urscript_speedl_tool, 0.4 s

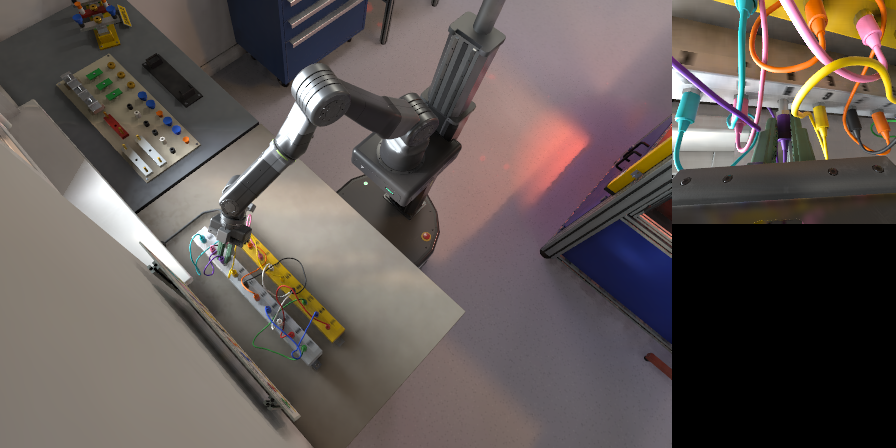R -275 1191 401, -28 77 -58, 90 0 -43, 14. Base. Camera 1302, 4 92 40, 100 -5 0

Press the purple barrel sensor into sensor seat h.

speedl(in_tool([0.009, 0.000, 0.011, 0.00, 0.00, 0.00]), a=5)
rq_move(255)
set_base([0.000, 0.000, 0.000])
